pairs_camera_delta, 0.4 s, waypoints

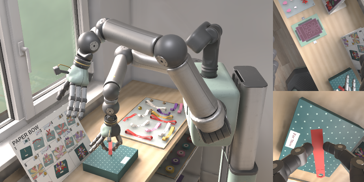R -125 271 1714, -5 86 50, -100 -1 -8, 14, tips 0 -17 145, 23 92 138, 0 14 147, -23 92 138. L -246 48 1279, -36 91 20, -52 -38 77, 126, tips 0 76 145, 23 -74 147, 0 -74 147, -23 -74 147. Base. Camera 1167, -1 -89 -45

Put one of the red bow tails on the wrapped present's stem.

R: position x=+0 y=+9 z=+3 rotation rx=+0.0 ry=+0.5 rz=-1.0 grip=-13 thumb thumb_x=+0 thumb_y=+4 thumb_z=-1 index index_x=+0 index_y=+5 index_z=-4 middle middle_x=+0 middle_y=-7 middle_z=-3 ring ring_x=+0 ring_y=+5 ring_z=-4 | L: position x=+0 y=+0 z=+0 | base forward=+0 left=+0 turn_left=+0.0
